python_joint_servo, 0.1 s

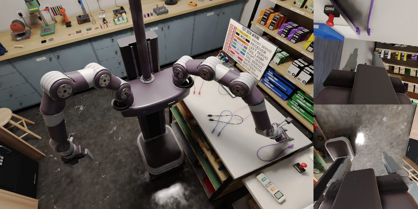R joints 60 27 28 103 0 23 -60, 239 -499 121, 0 0 -100, 0 -100 0, 94. L joints 29 67 16 63 76 -40 139, 530 604 92, 18 81 -55, -97 23 1, 46. Torso joints 774. Base. Camera 711 -175 978, -61 17 -78, 36 93 -8
right.servo_j([1.052, 0.473, 0.482, 1.795, 0.002, 0.393, -1.054])
right.gripper.move(0.094)
left.servo_j([0.501, 1.175, 0.277, 1.101, 1.332, -0.699, 2.427])
left.gripper.move(0.046)
torso.move(0.774)
base.move(0.000, 0.000, 0.000)

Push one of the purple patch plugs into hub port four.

left.servo_j([0.532, 1.359, 0.219, 0.928, 1.328, -0.686, 2.389])
